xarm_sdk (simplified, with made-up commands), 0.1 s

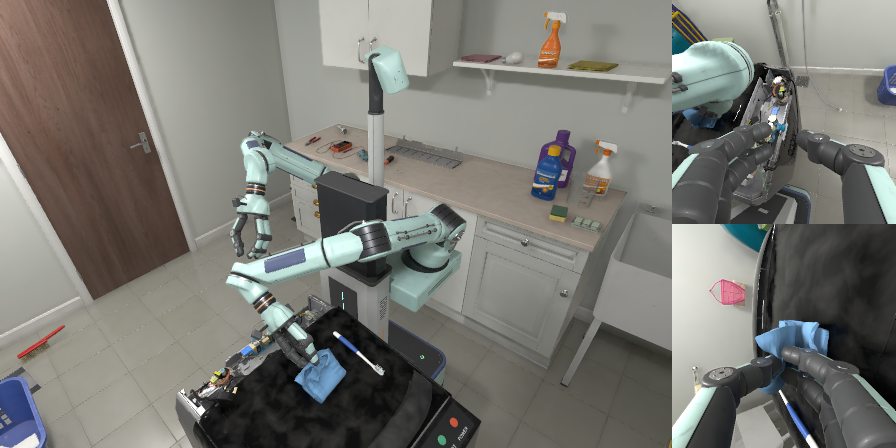R -572 -204 1036, 6 -79 -61, -3 61 -79, 0, tips 0 -13 177, 15 6 177, -15 6 177. L -497 141 1189, -55 -29 -79, -28 95 -15, 30, tips 0 27 176, 15 -25 178, -15 -26 178. Camera -961 -733 1869, 59 60 -54, 69 -73 -6
right.set_servo_cartesian([-571.7, -204.0, 1036.3, -127.5, 0.8, -176.2])
right.set_gripper_position(0)
right.move_thumb(0.0, -13.1, 176.9)
right.move_index(15.2, 5.9, 176.9)
right.move_middle(-15.2, 6.2, 177.3)
left.set_servo_cartesian([-496.7, 140.5, 1188.6, -169.5, -36.9, -169.7])
left.set_gripper_position(168)
left.move_thumb(0.0, 27.2, 176.3)
left.move_index(15.2, -25.2, 178.1)
left.move_middle(-15.2, -25.6, 177.7)

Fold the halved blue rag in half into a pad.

right.set_servo_cartesian([-571.7, -204.1, 1036.3, -127.5, 0.8, -176.2])
right.move_thumb(0.0, -6.1, 171.9)
right.move_index(15.2, 5.9, 174.9)
right.move_middle(-15.2, 6.2, 175.3)
left.set_servo_cartesian([-496.6, 140.3, 1188.6, -169.5, -36.9, -169.7])
left.set_gripper_position(170)
left.move_thumb(0.0, 27.3, 177.1)
left.move_index(15.2, -25.2, 178.0)
left.move_middle(-15.2, -25.4, 177.7)
